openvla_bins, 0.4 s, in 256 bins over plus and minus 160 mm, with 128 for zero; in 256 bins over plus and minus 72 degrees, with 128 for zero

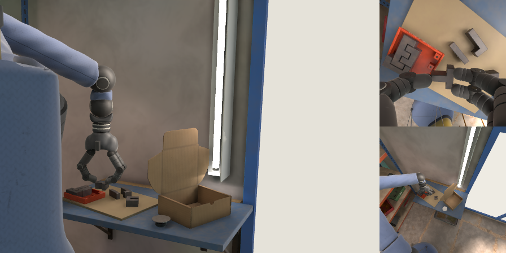R -303 192 1451, -3 99 17, 99 5 -10, 32, tips 0 -29 159, 15 26 160, -15 26 160. Base. Camera 516, 3 -99 -17

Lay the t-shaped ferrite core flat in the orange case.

109 125 144 131 67 118 30 128 128 128 128 128 128 128 128 128 128 128 128
